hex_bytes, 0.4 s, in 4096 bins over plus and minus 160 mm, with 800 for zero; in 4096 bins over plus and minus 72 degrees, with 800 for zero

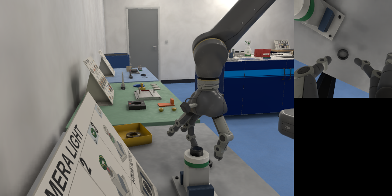R 167 315 681, -1 100 0, -58 0 82, 69, tips 0 -48 176, 30 125 157, 0 45 178, -30 124 157. Base. Camera 376, -1 23 97, 100 2 0

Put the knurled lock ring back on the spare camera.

80B7FC92D8008008009C980084B8008008008008007BC7FF800800800800800800
